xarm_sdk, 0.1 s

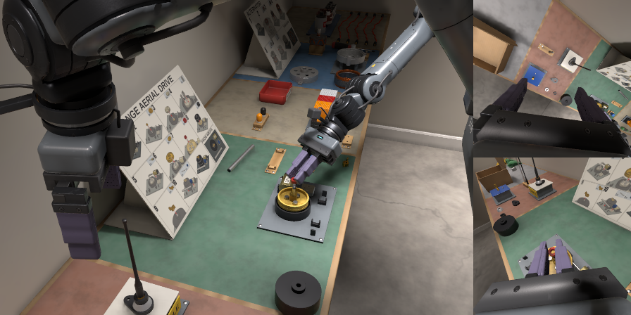R 407 -166 114, 44 73 -53, 86 -51 1, 17. L 525 392 436, 11 -5 -99, 33 -94 8, 94. Base. Camera 259 680 750, 28 -78 -57, -95 -33 -1
right.set_servo_cartesian([407.1, -165.6, 113.6, 179.4, -58.0, 59.7])
right.set_gripper_position(152)
left.set_servo_cartesian([524.7, 392.1, 436.2, 175.3, -4.8, 19.9])
left.set_gripper_position(850)
base.move(0.0, 0.0, 0.0)

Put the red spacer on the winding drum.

right.set_servo_cartesian([407.0, -165.6, 106.5, 179.4, -58.0, 59.7])
right.set_gripper_position(98)
left.set_servo_cartesian([524.7, 392.2, 436.2, 175.3, -4.8, 19.9])
